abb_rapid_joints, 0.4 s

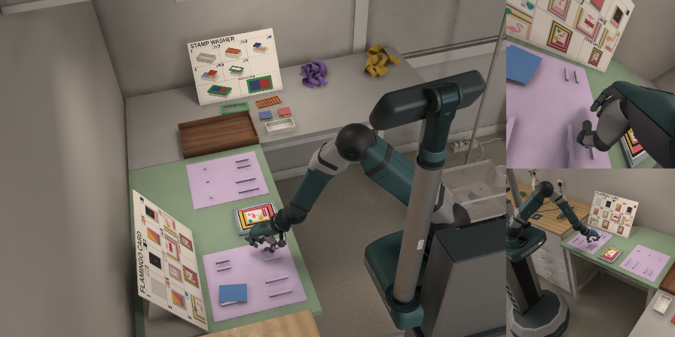R joints -56 43 114 -16 7, 351 466 35, -4 6 -100, 63 77 2, 13, tips 18 28 106, 17 66 107, 6 44 74. Torso joints 670. Base. Camera -705 620 1360, 74 -11 -67, -22 -97 -9
MoveAbsJ [-56.0,42.9,114.4,-15.6,6.5], vmax, fine, tool0;
g_MoveTo 12.6;
Set_thumb [17.6,27.6,106.4];
Set_index [17.4,66.4,107.4];
Set_middle [5.7,43.9,74.5];
Set_torso [669.8];
Set_base [0.0,0.0,0.0];

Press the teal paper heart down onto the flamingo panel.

MoveAbsJ [-49.5,47.0,104.4,-9.6,6.6], vmax, fine, tool0;
g_MoveTo 13.0;
Set_thumb [17.5,27.4,106.4];
Set_index [17.9,67.0,107.2];
Set_middle [5.7,43.9,74.6];
Set_base [-0.1,0.0,0.0];
